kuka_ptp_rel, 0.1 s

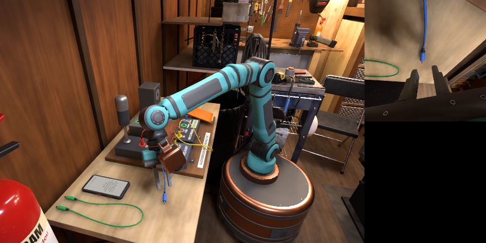R joints -73 20 81 30 72 -81, 198 822 64, -41 28 -87, -55 -84 0, 28. Camera -137 1185 596, 51 -70 -51, -80 -60 2

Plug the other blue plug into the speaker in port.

PTP_REL {A1 -0.11, A2 0.21, A3 0.70, A4 0.15, A5 -0.83, A6 -0.39}
